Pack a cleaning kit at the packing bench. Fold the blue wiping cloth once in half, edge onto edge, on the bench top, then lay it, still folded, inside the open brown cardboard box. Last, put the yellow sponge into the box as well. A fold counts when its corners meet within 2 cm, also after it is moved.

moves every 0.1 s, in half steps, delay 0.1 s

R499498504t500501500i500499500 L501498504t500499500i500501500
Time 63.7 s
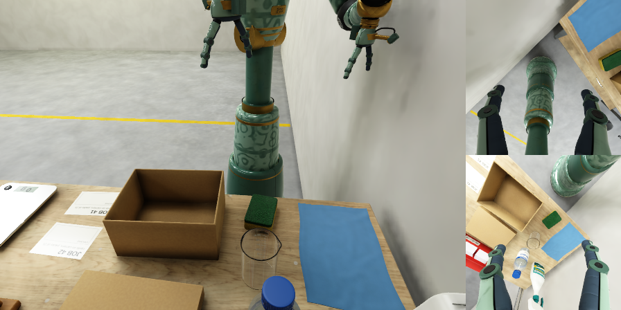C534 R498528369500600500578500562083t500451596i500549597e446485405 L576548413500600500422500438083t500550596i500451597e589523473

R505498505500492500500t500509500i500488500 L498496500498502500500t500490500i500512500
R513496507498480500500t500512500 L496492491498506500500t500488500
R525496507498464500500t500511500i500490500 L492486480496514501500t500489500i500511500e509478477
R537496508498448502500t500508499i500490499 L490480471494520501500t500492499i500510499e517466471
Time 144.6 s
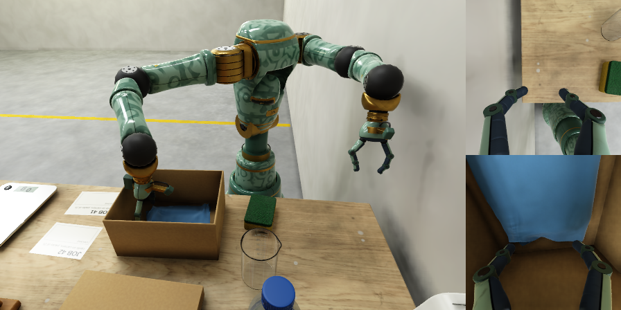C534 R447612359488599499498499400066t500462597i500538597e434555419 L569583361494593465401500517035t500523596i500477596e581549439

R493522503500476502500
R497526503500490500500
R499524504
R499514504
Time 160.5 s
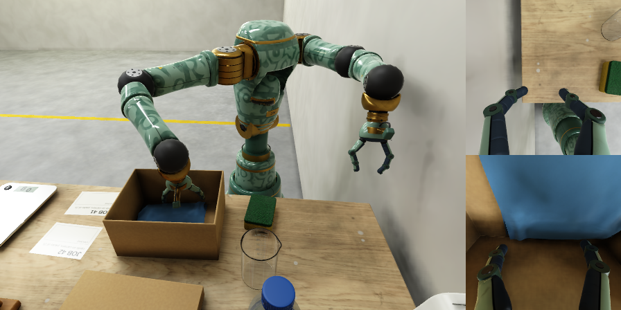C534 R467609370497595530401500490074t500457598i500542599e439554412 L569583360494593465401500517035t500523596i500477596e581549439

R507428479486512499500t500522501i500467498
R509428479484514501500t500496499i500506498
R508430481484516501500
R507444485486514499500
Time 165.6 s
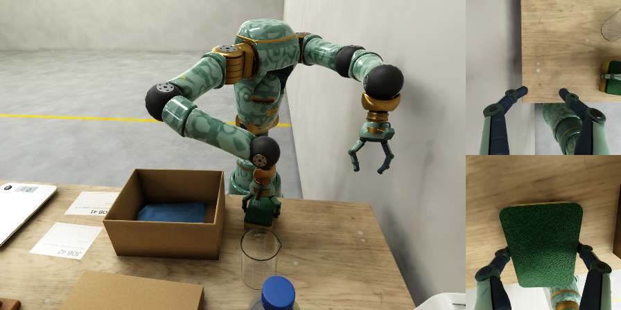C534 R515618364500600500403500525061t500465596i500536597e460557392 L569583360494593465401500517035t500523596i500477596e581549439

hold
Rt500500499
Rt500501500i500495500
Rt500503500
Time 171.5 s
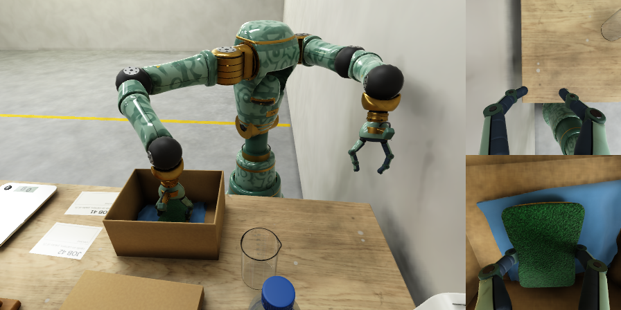C534 R464615359499600495400499505048t500471597i500530597e436554415 L569583360494593465401500517035t500523596i500477596e581549439

Rt500487500i500511500
Rt500489499i500510499
Ri500506499
Rt500498500i500502500
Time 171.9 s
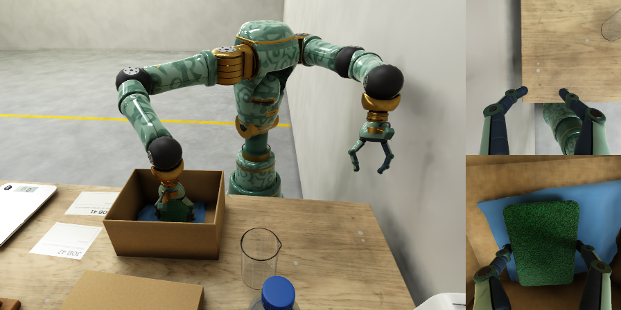C534 R464615359499600495400499505073t500457596i500542597e436554415 L569583360494593465401500517035t500523596i500477596e581549439

Rt500501500
Ri500499500
hold
R501488504t500498500i500501500
R501472504t500498500
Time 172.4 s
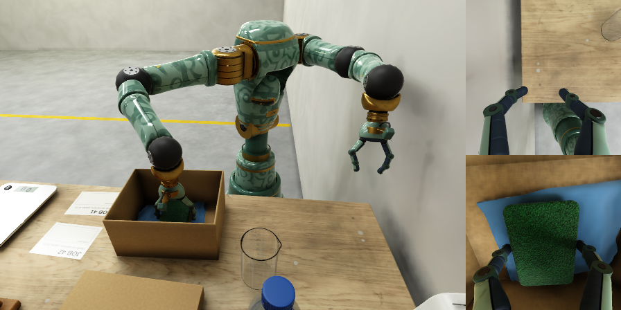C534 R465615359499600495400499505073t500458596i500541597e436554416 L569583360494593465401500517035t500523596i500477596e581549439

R501450504498500498500i500502500
R500424502
R500406502
R501398504
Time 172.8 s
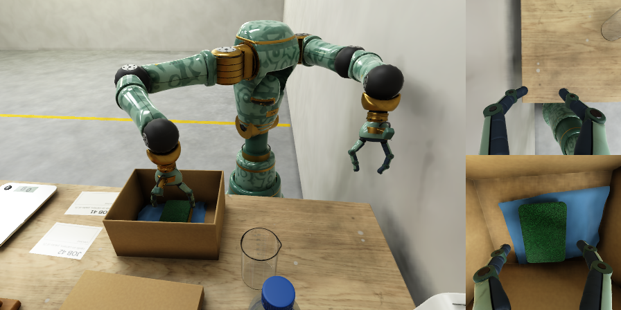C534 R465600359500600494400501505076t500456596i500543597e435553418 L569583361494593465401500517035t500523596i500477596e581549439

R501398504
R499400504
R500416502
R502438502
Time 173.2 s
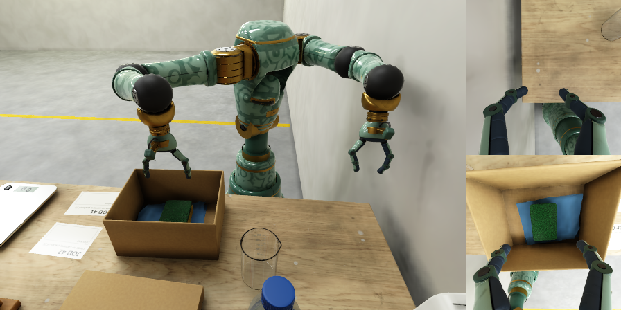C534 R464580359500600494400501505076t500456596i500543597e436552417 L569583361494593465401500517035t500523596i500477596e581549439

R502462502e507504485
R501482504e506504489
Re503504495
hold
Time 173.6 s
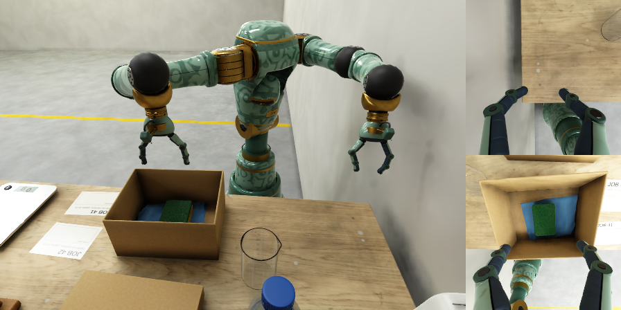C534 R465575359500600494400501505076t500456596i500543597e436552415 L569583360494593465401500517035t500523596i500477596e581549439

hold
hold
hold
hold
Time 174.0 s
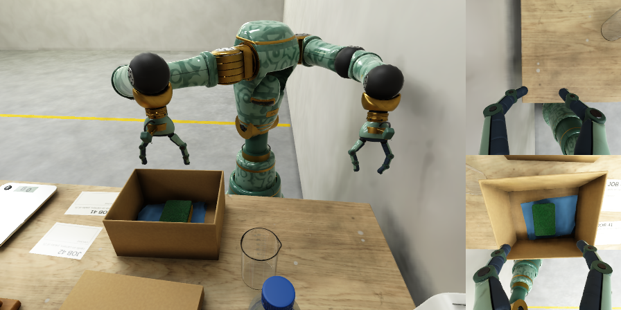C534 R465575359500600494400500505076t500456596i500543597e436553415 L569583360494593465401500517035t500523596i500477596e581549439

hold
hold
hold
hold
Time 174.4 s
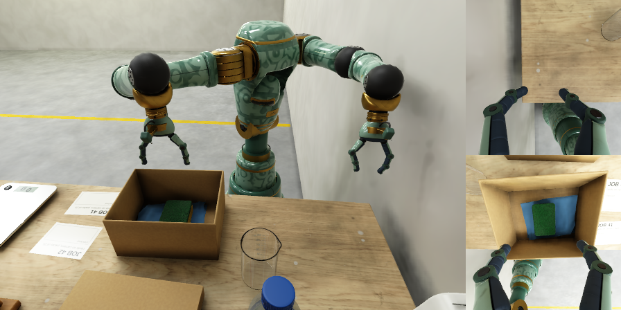C534 R465575359500600494400500505076t500456596i500543597e436553415 L569583360494593465401500517035t500523596i500477596e581549439

done
